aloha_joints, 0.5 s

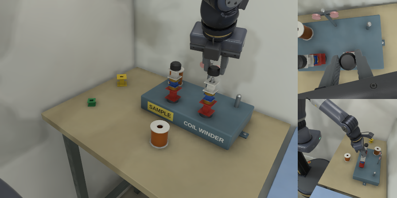R joints 20 40 74 18 43 -38, 635 -161 201, 45 6 -89, 12 -99 -1, 29. Torso joints 529. Camera 89 -316 451, 71 46 -54, 55 -83 2
[0.354, 0.692, 1.297, 0.321, 0.753, -0.663, 0.27, 0.529]

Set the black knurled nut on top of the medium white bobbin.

[0.353, 0.705, 1.312, 0.331, 0.725, -0.676, 0.22, 0.529]
